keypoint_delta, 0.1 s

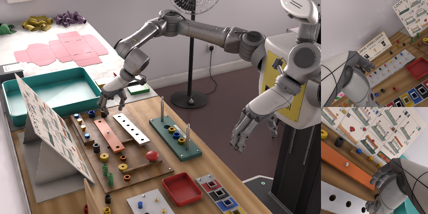R -192 819 1301, -4 99 10, -94 -1 -33, 40, tips 14 23 134, 26 78 136, 7 79 135, -11 44 71. L 248 586 795, 0 100 0, 90 0 44, 104, tips 9 10 133, 25 -112 135, 7 -113 135, -11 -113 131. Base. Camera 882, 0 53 85, 100 0 0

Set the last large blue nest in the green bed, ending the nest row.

R452499516501500507495500498t500500500r500500500 L500500500 B500500500
